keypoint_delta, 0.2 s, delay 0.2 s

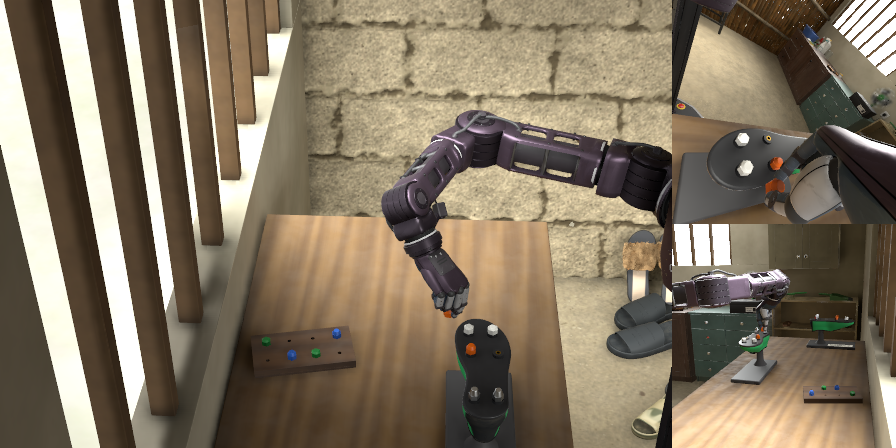R 161 1240 1449, 0 100 0, 67 0 -75, 4, tips 13 26 104, 14 49 105, 6 38 53, -8 35 47, -18 35 43. Base. Camera 1451, -1 59 81, 100 3 0

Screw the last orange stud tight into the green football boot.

R559499463497499487503499512t503522491i503480491m500500500r500501500l500500500 B500500500
